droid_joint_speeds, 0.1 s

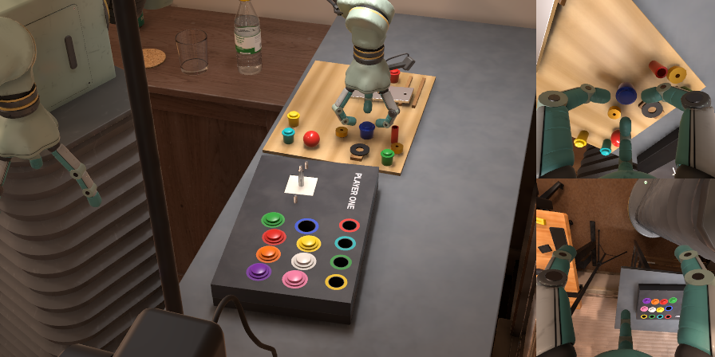R joints 103 42 -72 138 -107 125 146, 305 -168 274, 0 0 -100, 0 100 0, 142, tips 0 -82 147, 71 41 147, -71 41 147. L joints 59 85 -73 99 -122 92 -10, 367 544 47, -1 0 -100, 100 5 0, 47, tips 0 32 133, 27 -15 133, -27 -16 133. Torso joints 409. Base. Camera 1208 -625 1022, -55 57 -61, 74 67 -5

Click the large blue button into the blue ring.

[0.00, 0.00, 0.00, 0.00, 0.00, 0.00, 0.00, 0.00, 0.000, 0.000, 0.000, 0.000, 0.000, 0.000, 0.000, 0.000, 0.000, 0.00, 0.00, 0.01, -0.01, 0.00, 0.01, 0.07, 0.67, 0.000, 0.000, 0.000, 0.000, 0.000, 0.000, 0.000, 0.000, 0.000, 0.000, 0.000, 0.000, 0.00]
